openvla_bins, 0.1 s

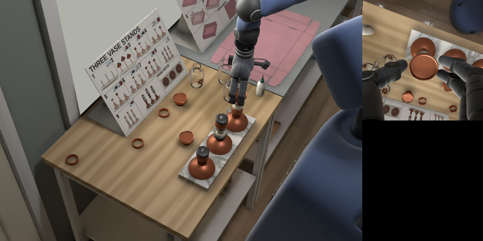R 204 -98 1733, 0 67 74, -28 71 -65, 58, tips 0 -41 177, 15 40 178, -15 39 178. Base. Camera 1399, 1 -67 -74

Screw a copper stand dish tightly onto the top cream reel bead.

128 128 128 128 104 101 97 128 128 128 128 128 128 128 128 128 128 128 128
